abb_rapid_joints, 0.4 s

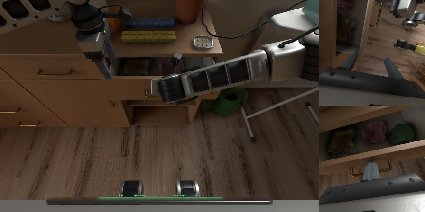R joints 78 18 -112 103 -153 74 -75, 484 -30 757, 67 1 -74, 1 -100 0, 0. L joints 80 39 -79 96 85 -91 -33, 469 152 871, 1 -9 -100, -100 -1 -1, 76. Torso joints 338. Base. Head 0 57. Camera 110 0 1197, 54 0 -84, 0 -100 0
T_ROB_R: MoveAbsJ [78.0,17.9,-112.3,103.3,-152.7,74.5,-74.6], vmax, fine, tool0;
T_ROB_R: g_MoveTo 0.0;
T_ROB_L: MoveAbsJ [80.3,39.4,-79.3,96.3,85.4,-90.9,-33.4], vmax, fine, tool0;
T_ROB_L: g_MoveTo 75.7;
Set_torso [337.8];
Set_base [0.0,0.0,0.0];
Set_head [0.0,57.3];

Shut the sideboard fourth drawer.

T_ROB_R: MoveAbsJ [77.8,16.7,-112.6,97.3,-155.2,70.9,-75.5], vmax, fine, tool0;
T_ROB_R: g_MoveTo 0.2;
Set_head [0.0,57.2];
